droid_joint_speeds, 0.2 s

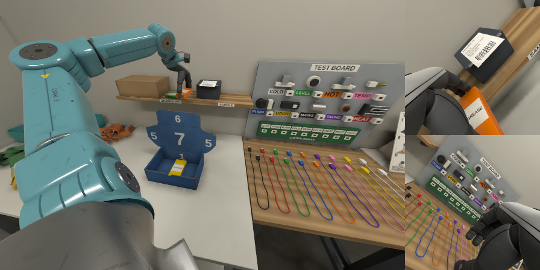R joints 67 40 -35 124 55 -80 28, 524 -125 1089, 29 19 -94, 79 51 35, 36, tips 15 22 124, 21 72 125, 5 72 126. L joints 26 115 -8 88 93 -68 34, 433 620 1163, 2 2 -100, -80 -60 -3, 90, tips 15 5 125, 21 -100 125, 4 -100 125. Torso joints 268. Base. Head 54 34. Camera 136 72 1342, 49 67 -56, 81 -59 0

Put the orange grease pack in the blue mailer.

[0.02, -0.02, -0.01, -0.01, -0.01, -0.01, 0.01, 0.63, 0.000, 0.000, 0.000, 0.000, 0.000, 0.000, 0.000, 0.000, 0.000, 1.39, 0.09, -1.03, 0.64, 0.41, 0.02, -0.82, 0.21, 0.000, 0.000, 0.000, 0.000, 0.000, 0.000, 0.000, 0.000, 0.000, -0.002, 0.000, 0.000, 0.00, 0.00, 0.00]
